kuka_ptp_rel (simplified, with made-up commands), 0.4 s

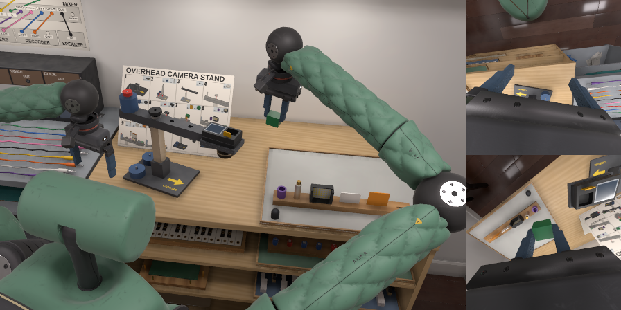R joints 118 37 -84 101 -67 101 -112, 697 -91 351, 9 8 -99, -1 100 8, 35. L joints 139 73 -100 141 128 -102 71, 393 301 237, 0 0 -100, 0 100 0, 110. Torso joints 472. Base. Camera -276 -446 966, 72 36 -59, 45 -89 2

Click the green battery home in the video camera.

R: PTP_REL {A1 2.68, A2 -7.41, A3 1.05, A4 -4.59, A5 1.59, A6 -0.89, A7 2.93}
R: GRIP(25.2)
L: PTP_REL {A1 -0.01, A2 -0.08, A3 0.00, A4 0.00, A5 0.00, A6 0.04, A7 0.06}
